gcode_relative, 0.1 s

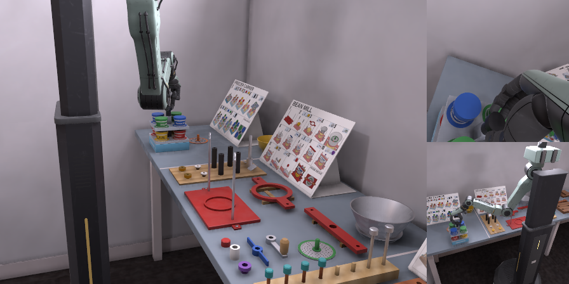R 285 596 195, -1 0 -100, 45 89 0, 29, tips 18 31 149, 31 80 150, 8 80 150, -13 49 73. Base. Camera -120 -1259 600, 31 91 -29, 95 -32 2

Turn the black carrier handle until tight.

G91 G1 X0.0 Y0.0 Z0.0 A0.0 B0.0 C0.0 S14.4
M100 (thumb) 1.2 5.1 -1.9
M100 (index) 0.4 -3.3 -1.1
M100 (middle) -0.7 -2.9 -0.9
M100 (ring) 0.0 0.0 -0.9
